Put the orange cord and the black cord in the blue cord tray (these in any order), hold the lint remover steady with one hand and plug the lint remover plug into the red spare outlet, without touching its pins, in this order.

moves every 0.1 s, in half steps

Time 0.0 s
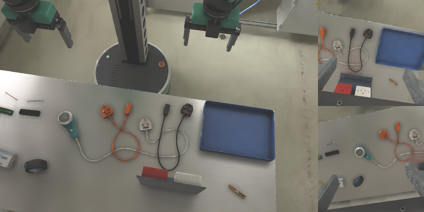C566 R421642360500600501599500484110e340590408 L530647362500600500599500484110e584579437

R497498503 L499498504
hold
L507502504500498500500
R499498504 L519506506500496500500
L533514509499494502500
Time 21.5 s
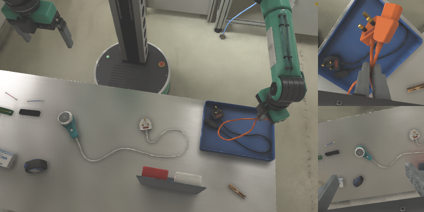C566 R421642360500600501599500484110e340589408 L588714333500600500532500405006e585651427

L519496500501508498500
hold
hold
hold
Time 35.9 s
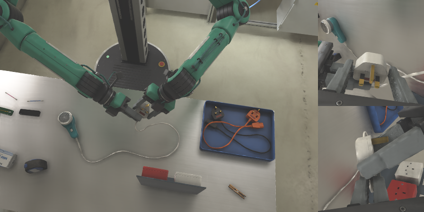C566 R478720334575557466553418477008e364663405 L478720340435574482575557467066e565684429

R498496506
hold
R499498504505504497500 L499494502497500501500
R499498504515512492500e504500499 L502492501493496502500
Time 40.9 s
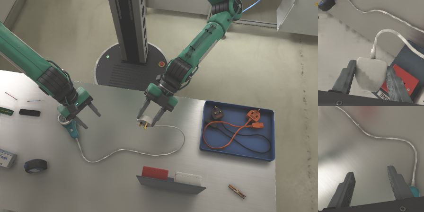C566 R433723332537590475430509429054e344648405 L483713327446549431583546469048e563695444

R439524486522520522504 L532496467491486470500
R439524486521520524500 L532494467491486470500
R439522488520520523504 L531494464489486469500
R438524490520520522500 L530494466490486467500
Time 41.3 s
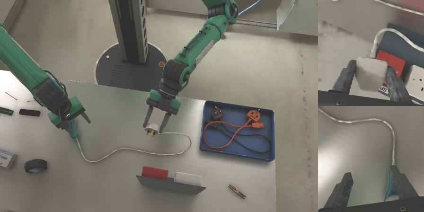C566 R420729329518597485419506441062e350646402 L490713319465554424593525475048e559697440

R441522488520520522503 L530494468491488470500
R446520490519518519500 L527492471493488472500
R458516492516514516500 L522494478494490479500
R470510496511510512500 L513494487494494485500
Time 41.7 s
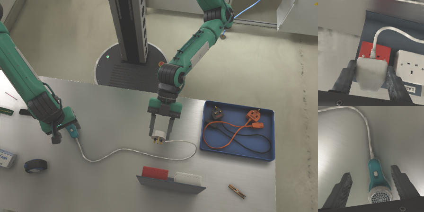C566 R409734326504600498412502453065e357647401 L496712313482556419598505482048e555698436

R483502501 L506496494496498492500
R491498503501502503500
L499496504
hold
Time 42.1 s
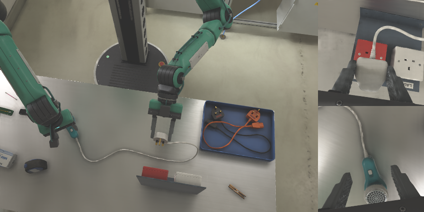C566 R407734326501600500411501455065e359648400 L497712312485555418599501483048e554698436

hold
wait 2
R499500502
hold
hold
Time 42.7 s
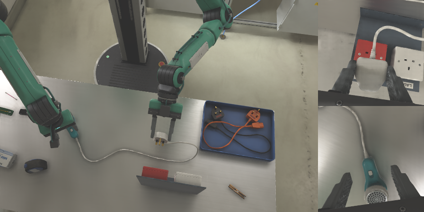C566 R407735325501600500411501455065e360648400 L497712312485555418599502483048e554698436

hold
R496508511 L497506495
R493522521 L496516488501500498500
R490544530499498502500 L494532475
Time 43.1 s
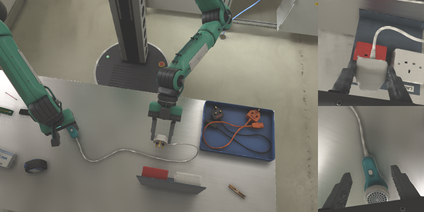C566 R407738328500600500411500455065e358649401 L497715310485555418599501483048e553698435

R489560534499496502500 L492544461499498497500
R490566528 L491548453
R493560515 L491542453
R498546506 L492522461
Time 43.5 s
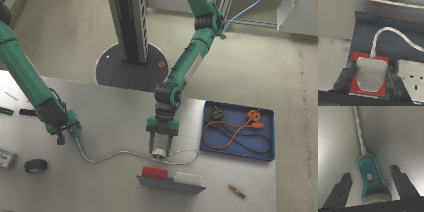C566 R405751332500600500411500454065e358656403 L495725300486555418599500484048e546700430

R501534504 L494508473
R501516504 L498498489
L498496499
hold
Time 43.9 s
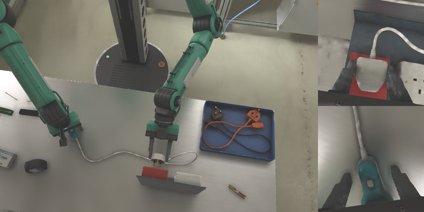C566 R406755332500600500411500454065e361659404 L495725297486555418599500484048e543699427

R497498503500500500460
R497498503500500500460
R499498504500500500460
R499496504500500500464
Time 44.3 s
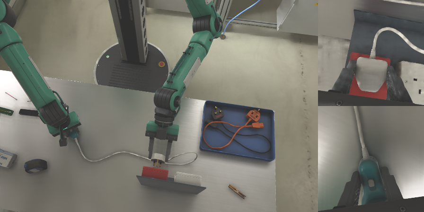C566 R405755332500600500411500453034e361659404 L495725297486555418599500484048e543699427

hold
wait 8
L496498499
L496498492498502499500
L495496490
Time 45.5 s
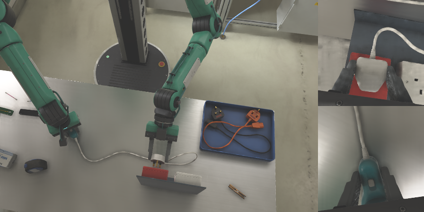C566 R405755332500600500411500454034e361659404 L495725296486555418599500483048e543699426

L496496488
L496496488
L496496488
L495496490
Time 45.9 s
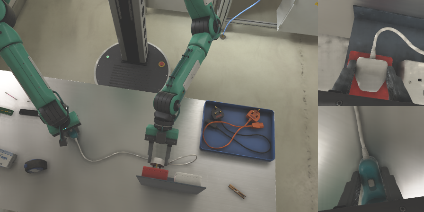C566 R405755332500600500411500453034e361659404 L494725293486555418599500483048e542698424

L494496492
L496496494
hold
hold
